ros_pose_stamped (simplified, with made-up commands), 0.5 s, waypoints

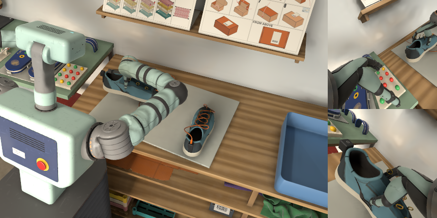R 594 14 114, -3 12 -99, 96 26 0, 63, tips 13 7 104, 18 82 105, 4 83 106. L 460 290 210, 0 -34 -94, -100 0 0, 81, tips 13 10 103, 18 -89 104, 3 -90 105. Base. Camera -445 -619 1123, 66 28 -70, 43 -90 5
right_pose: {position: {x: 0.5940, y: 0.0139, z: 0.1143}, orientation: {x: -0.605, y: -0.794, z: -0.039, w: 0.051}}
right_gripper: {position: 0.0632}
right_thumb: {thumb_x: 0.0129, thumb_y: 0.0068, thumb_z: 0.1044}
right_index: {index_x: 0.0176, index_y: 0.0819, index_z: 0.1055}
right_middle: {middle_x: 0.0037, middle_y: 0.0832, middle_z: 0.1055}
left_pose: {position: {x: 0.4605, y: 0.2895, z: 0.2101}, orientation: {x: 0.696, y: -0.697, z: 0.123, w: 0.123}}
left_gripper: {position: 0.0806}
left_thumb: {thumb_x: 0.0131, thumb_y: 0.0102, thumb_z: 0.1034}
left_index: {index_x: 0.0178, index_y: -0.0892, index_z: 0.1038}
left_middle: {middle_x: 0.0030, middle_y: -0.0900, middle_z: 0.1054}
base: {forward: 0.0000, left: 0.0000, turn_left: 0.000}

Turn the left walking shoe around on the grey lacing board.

right_pose: {position: {x: 0.5783, y: 0.0114, z: 0.1153}, orientation: {x: -0.447, y: -0.892, z: -0.028, w: 0.059}}
right_gripper: {position: 0.0485}
right_thumb: {thumb_x: 0.0153, thumb_y: 0.0384, thumb_z: 0.0976}
right_index: {index_x: 0.0168, index_y: 0.0633, index_z: 0.1064}
right_middle: {middle_x: 0.0037, middle_y: 0.0709, middle_z: 0.1052}
left_pose: {position: {x: 0.4604, y: 0.2896, z: 0.2101}, orientation: {x: 0.696, y: -0.697, z: 0.123, w: 0.123}}
left_thumb: {thumb_x: 0.0130, thumb_y: 0.0109, thumb_z: 0.1034}
left_middle: {middle_x: 0.0031, middle_y: -0.0905, middle_z: 0.1054}
base: {forward: 0.0000, left: 0.0008, turn_left: 0.000}
